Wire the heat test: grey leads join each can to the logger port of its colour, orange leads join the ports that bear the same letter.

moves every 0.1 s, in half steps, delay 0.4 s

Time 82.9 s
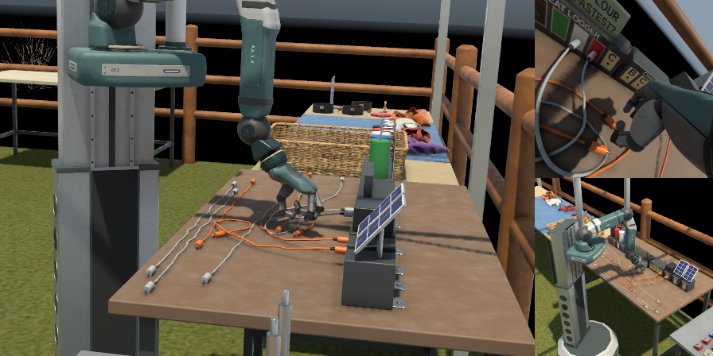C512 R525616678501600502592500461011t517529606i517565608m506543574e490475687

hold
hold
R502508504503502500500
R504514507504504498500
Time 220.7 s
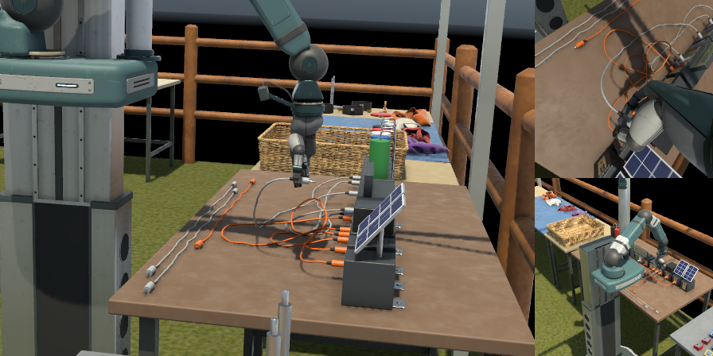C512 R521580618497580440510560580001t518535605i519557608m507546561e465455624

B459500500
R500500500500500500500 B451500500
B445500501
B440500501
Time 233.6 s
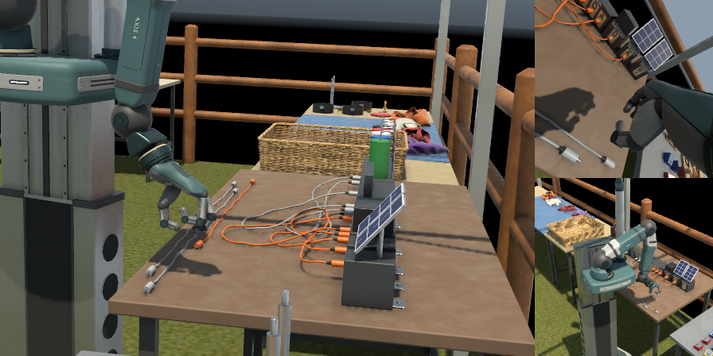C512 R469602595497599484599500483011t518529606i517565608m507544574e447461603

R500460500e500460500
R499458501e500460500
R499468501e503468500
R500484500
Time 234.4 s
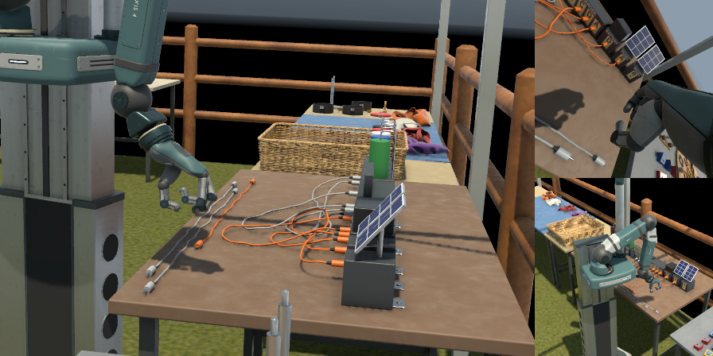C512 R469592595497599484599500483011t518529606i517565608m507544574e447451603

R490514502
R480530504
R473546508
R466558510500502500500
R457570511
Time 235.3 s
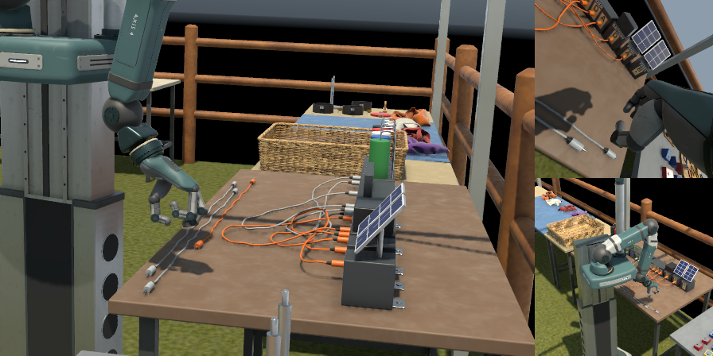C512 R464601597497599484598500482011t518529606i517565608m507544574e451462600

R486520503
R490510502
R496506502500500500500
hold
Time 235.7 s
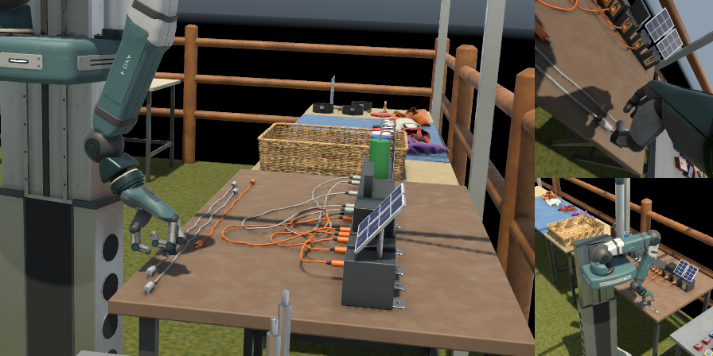C512 R454616599496599484598501481011t518529606i517565608m507544574e454480598

hold
hold
R499508504501502499500
R500516508504502498500
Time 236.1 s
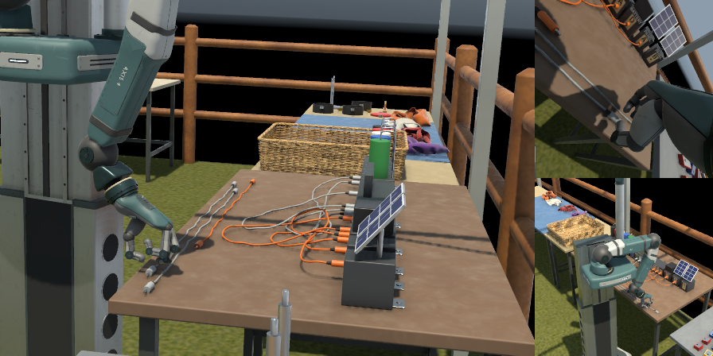C512 R452619600496599484598500481011t518529606i517565608m507544574e454484597

R502518513
R502518513501498499500
R500516508
R500514506500498500500
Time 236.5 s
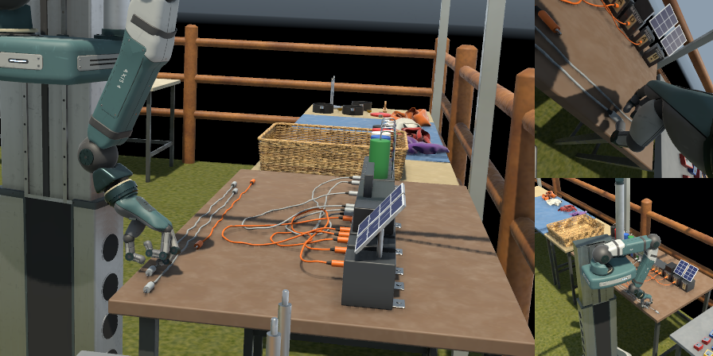C512 R452621600497599485598500480011t518529606i517565608m507544574e454485598

hold
R500504503
Ri500500501
R499504501
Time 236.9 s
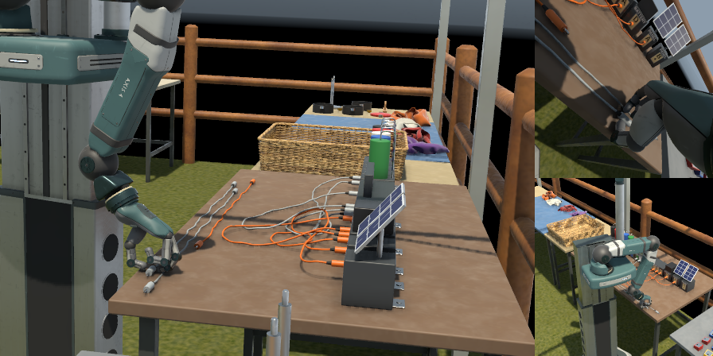C512 R453624602498599486598500481011t518529606i517565608m507544574e455489599

Rt500505500i500496501
hold
hold
R499504499t500502500i500502500
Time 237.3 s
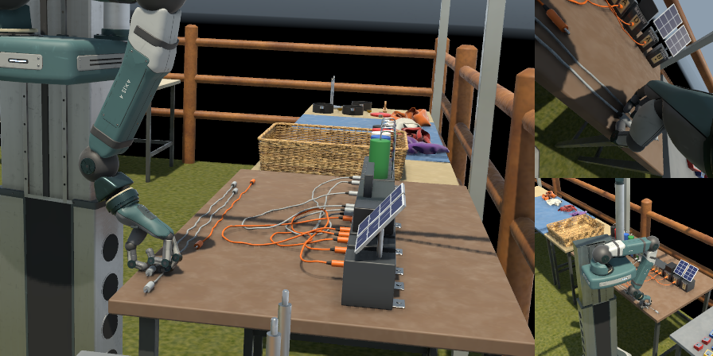C512 R453624603498599486598499481011t518529606i518565607m507544574e455490600

hold
Rt500502500
Rt500502500
Rt500502500
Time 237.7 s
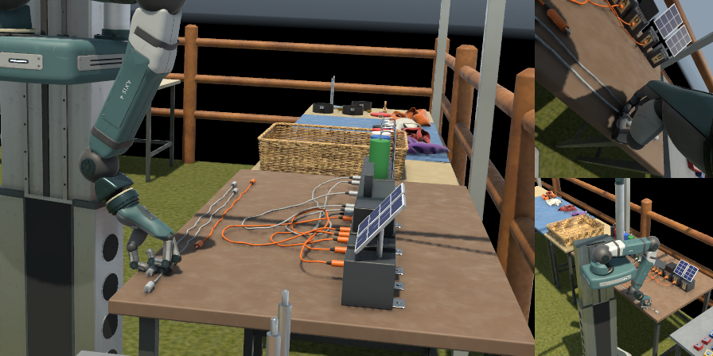C512 R453625603498599486598499481005t518533606i518562608m507544574e456490600

Rt500502500
hold
hold
Rt500498500
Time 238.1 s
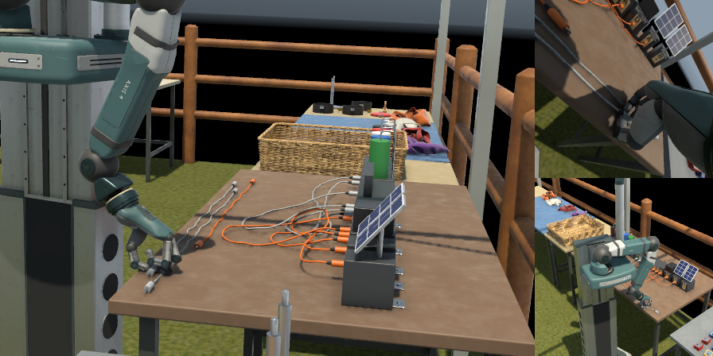C512 R453625603498599486598500481003t518536606i518563607m507544574e455490600

Rt501505496i501493497m500500499
Rt502514490i503485492m500500497
Rt503521486i504480488
Rt503519488i504481489m500500497
Rm500500497
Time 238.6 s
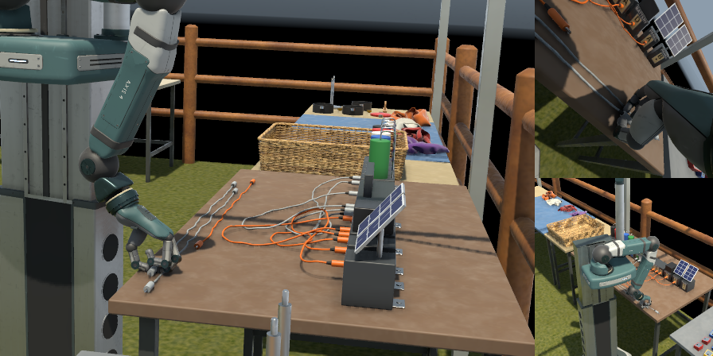C512 R453625603498599486598500481003t518536606i518563607m507544574e455490600

Rm500500497
R500502500i504481489m500500497
Rt503518488m500500497
hold
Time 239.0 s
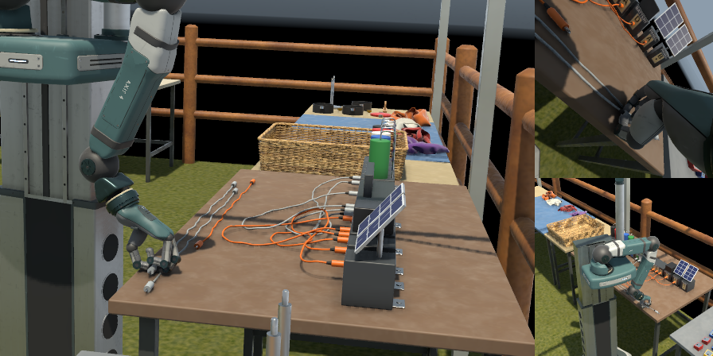C512 R453625603497599486598500481000t518540604i518561606m507544570e455490600

R500496500i504480488m500500497
R500488500
R500474500499498501500
R503460500497494506500t503519488m500501498
R514448502492480514500
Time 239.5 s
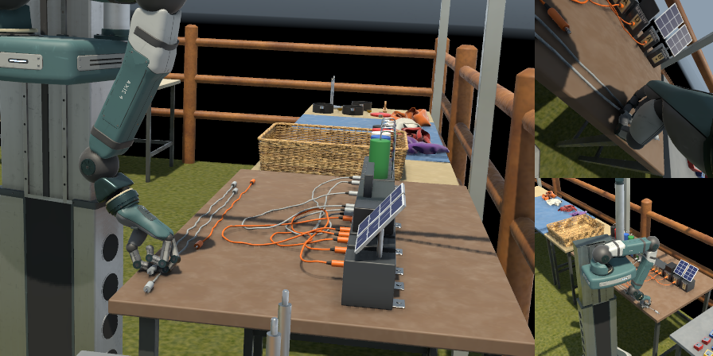C512 R453625603498599486598500481000t518540604i518561606m507544566e455490600

R527440503488466522500
R535442503487458526500
R540450504487454529500
R543456504487452529500
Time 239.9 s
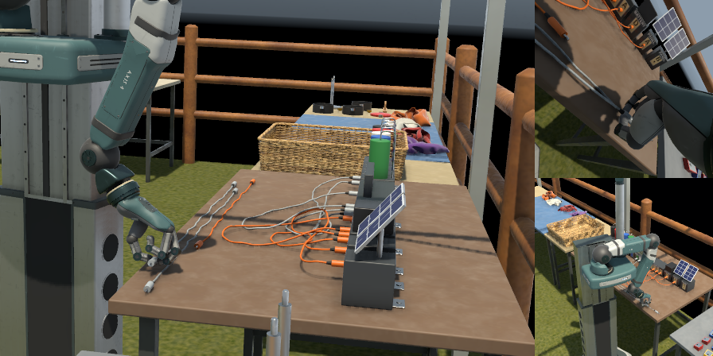C512 R453620603496599485599501484000t518540604i519561606m507544563e455484600

R541460506488452527500
R541462506490452526500
R541464506491452524500
R541464506492452526500
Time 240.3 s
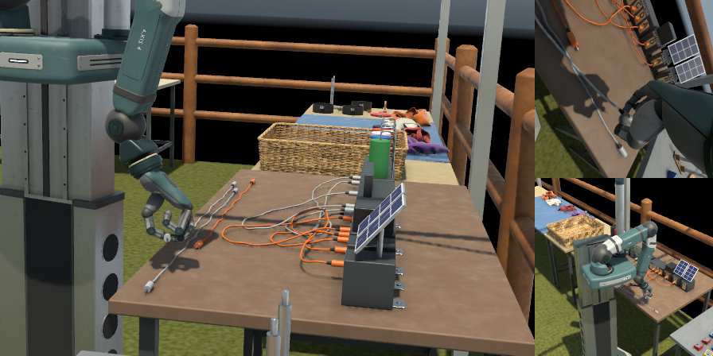C512 R460607603485595472597519512000t518540604i519561607m507545562e454464606

R541462506492452526500
R543462504494452524500
R543460504497450524500
R545456504497450524500
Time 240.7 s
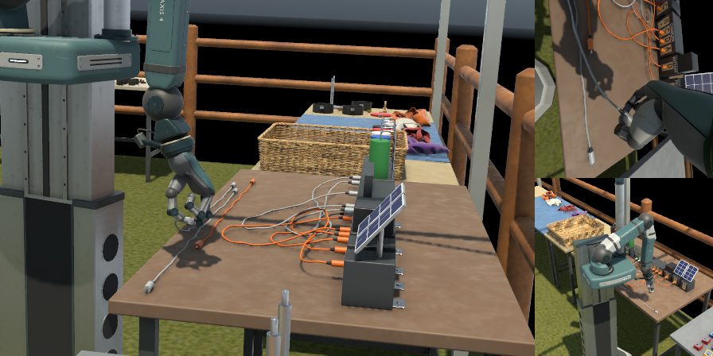C512 R468599603480588457581540543000t518540604i519561607m507545562e451452612

R548454504498452523500
R541460503499462518500
R531470502502474513500
R517484499500488506500
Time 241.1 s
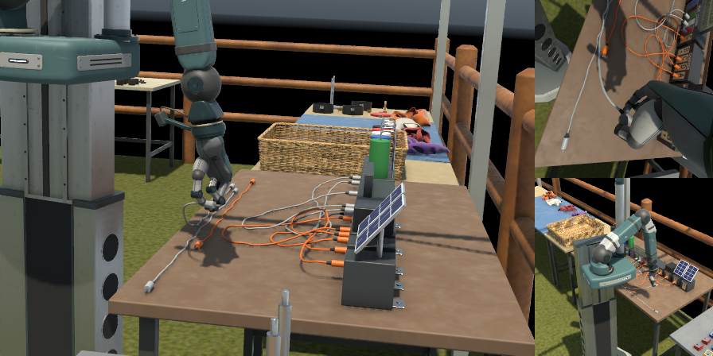C512 R478590604483582446551555566000t518540604i519561607m507545562e449447617

R506494500
R500500500500500500500
hold
hold
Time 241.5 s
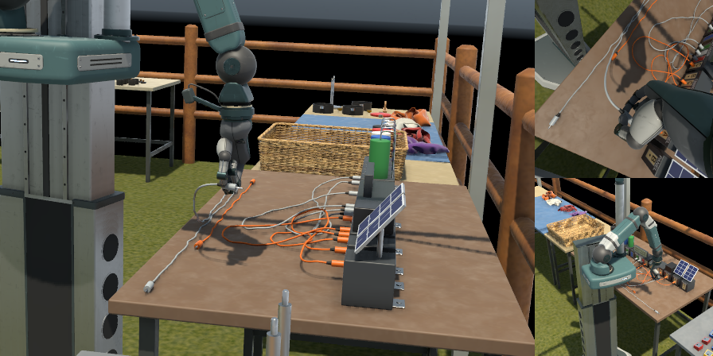C512 R487581604488580441522560577000t518540604i519561607m507545562e448445619

hold
B496500501
B488500502
B479500503
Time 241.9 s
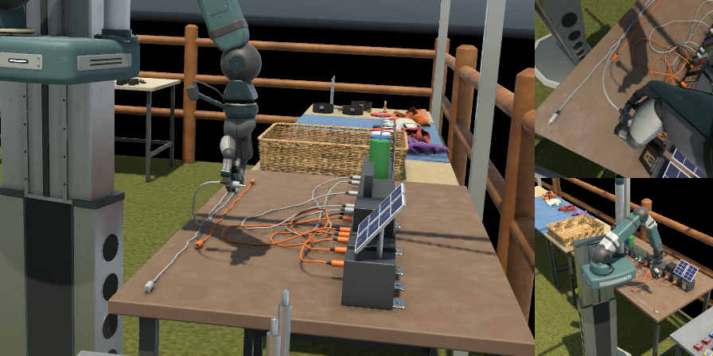C512 R488581604489580441520560577000t518540604i519561607m507545562e448445619

B470500504
B462500506
B455500507
B449500508
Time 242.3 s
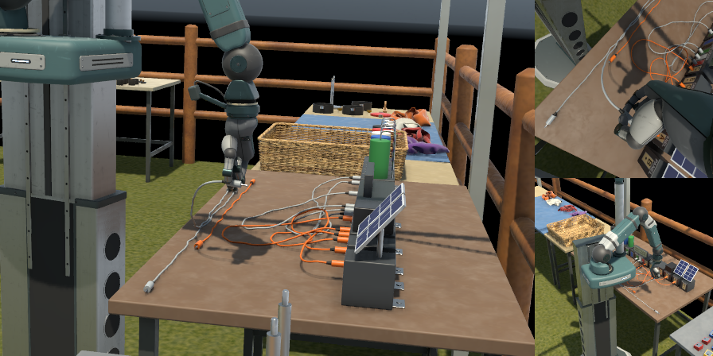C512 R489581607489580441520560578000t518540604i519561607m507545562e449445621

B444499509
B439499510
B435499509
B432500508
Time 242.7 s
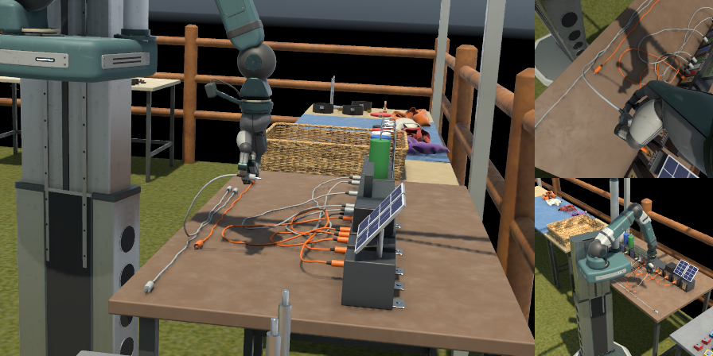C512 R496581626490580441519560578000t518540604i519561607m507545562e455445637

B431499509
B431499511
B431499510
B432499509
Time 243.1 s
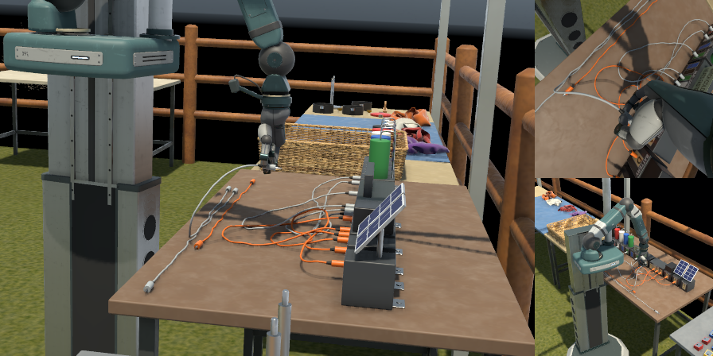C512 R506581655492580441517560578000t518540604i519561607m507545562e465445664

B436499509
B440500508
B445500507
B451500508
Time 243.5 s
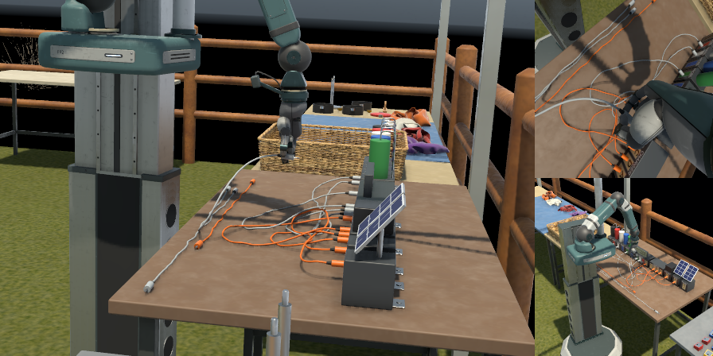C512 R517581687494580440514560579000t518540604i519561607m507545562e475445695

B457500508
B464500506
B473500505
B481500503
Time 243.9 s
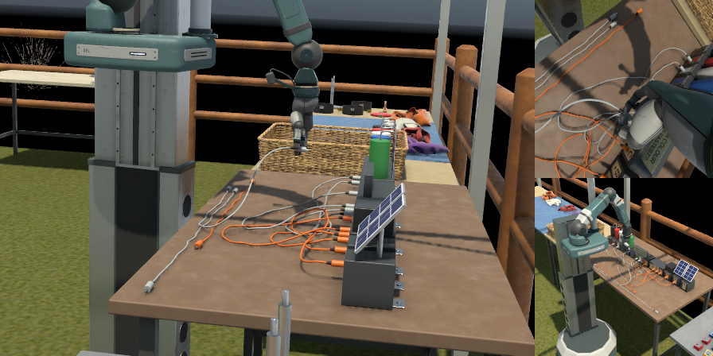C512 R525581715495580440512560579000t518540604i519561607m507545562e483445722

B489500501
hold
hold
hold
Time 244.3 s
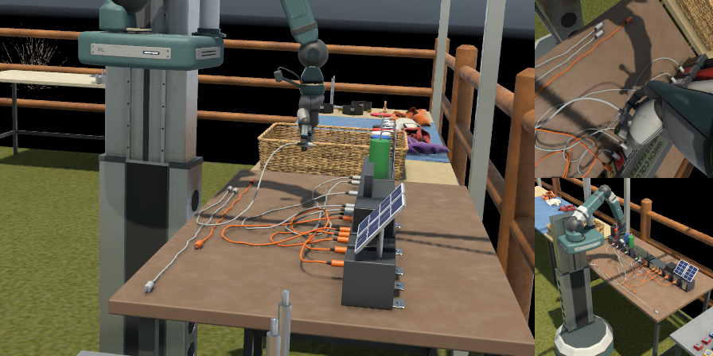C512 R529581731496580440511560579000t518540604i519561607m507545562e488445739

hold
hold
hold
hold
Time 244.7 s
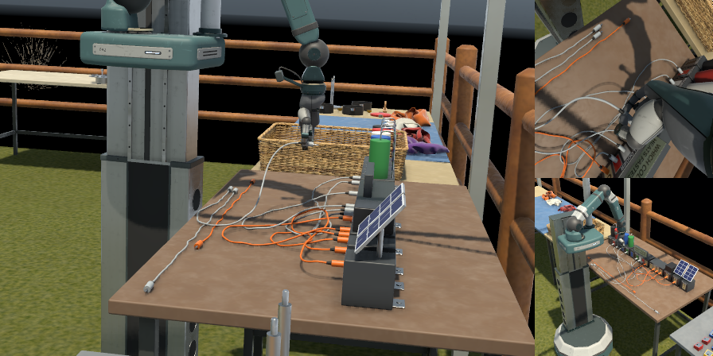C512 R530581732496580440511560579000t518540604i519561607m507545562e488445742

hold
hold
R506516500
R514532497
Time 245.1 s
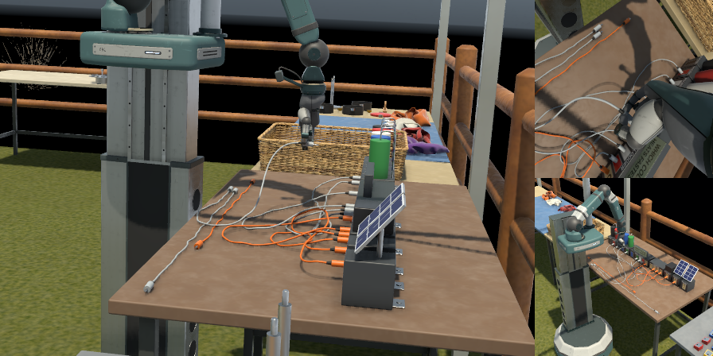C512 R530581732496580440511560579000t518540604i519561607m507545562e488445742

R523548496
R528562496
R532578497
R539588496
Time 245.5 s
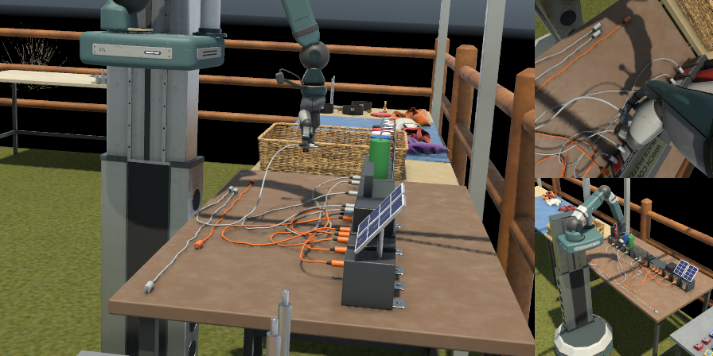C512 R530583732496580440511560579000t518540604i519561607m507545562e489446742

R549594494
R554592492500502497500
R552570491
R548542493
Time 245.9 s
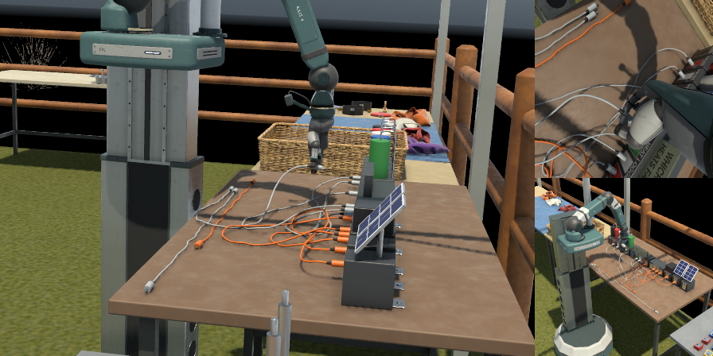C512 R537598731495580440511560579000t518540604i519561607m507545562e495459741

R535520495500500500500
R523508496
R514502499
R508502500
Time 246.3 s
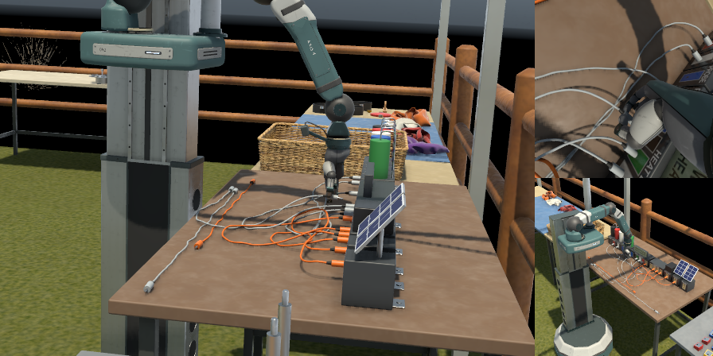C512 R549615729495580440512560579000t518540604i519561607m507545562e500482740

R503500500500500497500
hold
hold
hold
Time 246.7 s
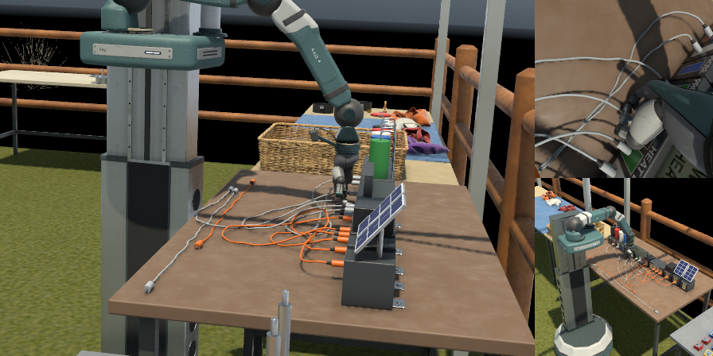C512 R553617729495580440512560579000t518540604i519561607m507545562e501489740

hold
R506500497500500494500
R511500494498500487500
R511500494500500489500
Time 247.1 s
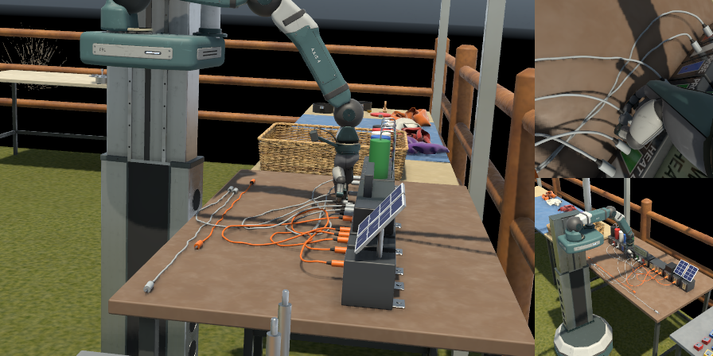C512 R553617729495580440512560579000t518540604i519561607m507545562e501489740

R507498498
R508498500
R510500498
R510500498
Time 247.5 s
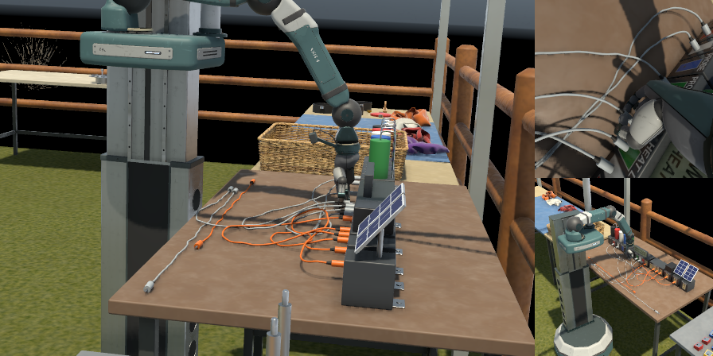C512 R555617728500580440516559579000t518540604i519561607m507545562e501488740

R510500498
hold
R506498500
R506498500500500500500
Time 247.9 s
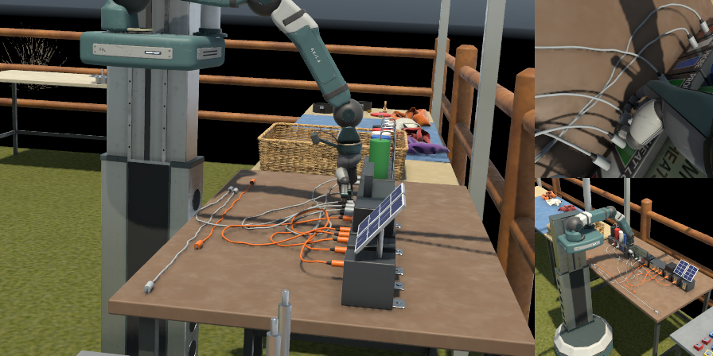C512 R557617728501580440516559579000t518540604i519561607m507545562e501489740

hold
hold
R510498498
R514498497
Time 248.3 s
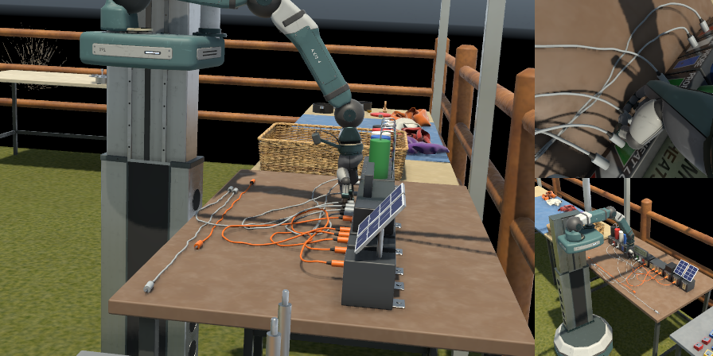C512 R558617728501580440516559579000t519540604i519561607m507545562e501490740

R517496497
R517496497
R520496496500500497500
R521496495498496493500
R524496495498492487500
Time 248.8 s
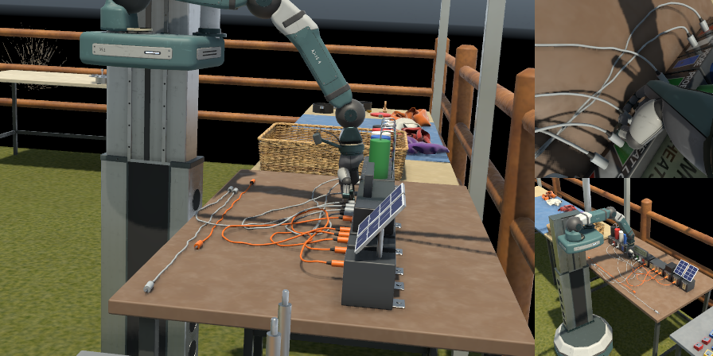C512 R559617727501580440516559579000t519540604i519561607m507545562e501490739

R524494495498494487500
hold
R517496497500500497500
hold
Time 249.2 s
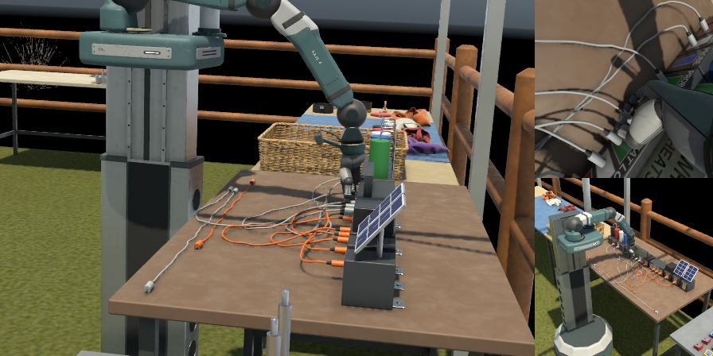C512 R559617727503580440515560579000t520540604i519561606m507545562e501491739

hold
R507500501500500500500t501513493i502486493
R500504506t500503499i500496499
R499504504t500499500i499501500
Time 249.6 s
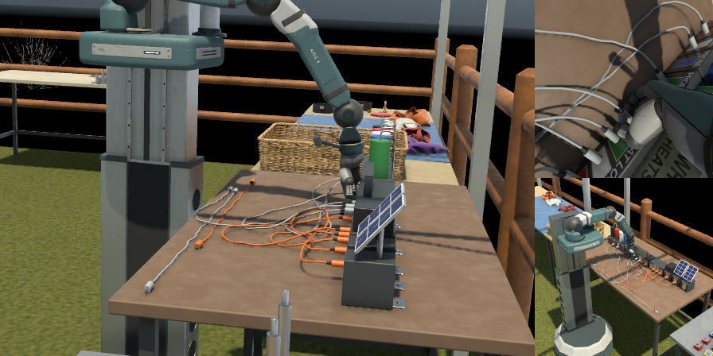C512 R561617727509579439515559579000t520540604i519561607m507545562e501490739

R497500506t500497501i499503500
R492488512500498503500t500498499i499504499
R485474519t500499499i499502500
R473456526501504496500t500498500m500500501
R460446528503514491500t499496502m500499505
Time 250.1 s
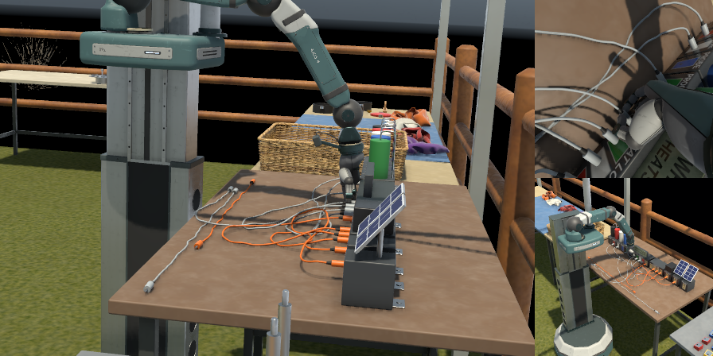C512 R561617728509579439515559579000t520538605i520561607m507545562e501489740

R447448519505530488500t498495502i499500501m500498507
R436458504509544484500t498496501m500498508
R433472490511550483500t499497500i499501500m500500506
R437486480511550483500m500501504
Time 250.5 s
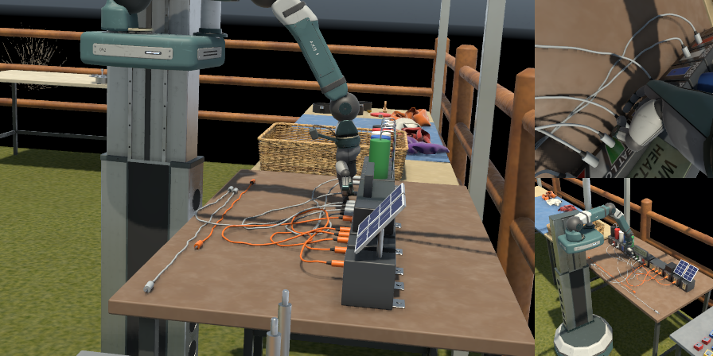C512 R557612732509579439515559579005t520535604i519564607m507545562e500481742

R444494475514550483500
R445496474514552483500m500500502
R447498472514550483500
R448500471515550481500
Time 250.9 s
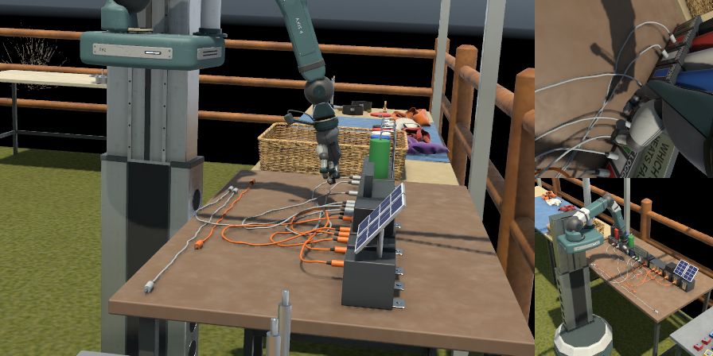C512 R544603733501582443544551574009t518530606i518564608m507543572e497464742

R448500471515550481500
R447498469516548482500
R444498469516548482500
R441500470516548480500
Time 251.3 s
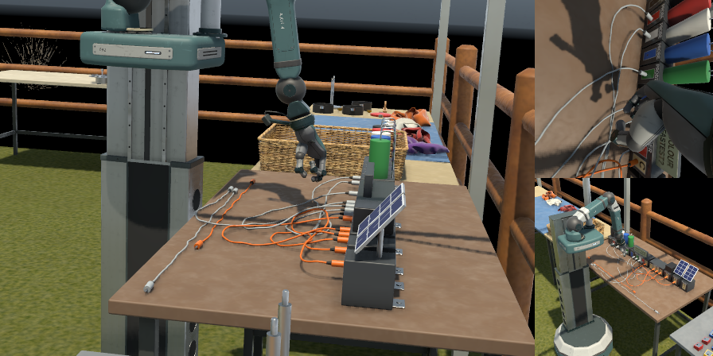C512 R532602728493588453576536555010t518529606i517565607m507543574e495459736

R438500467516548480500
R437500465516548480500
R445500471512538484500
R458500477508526491500
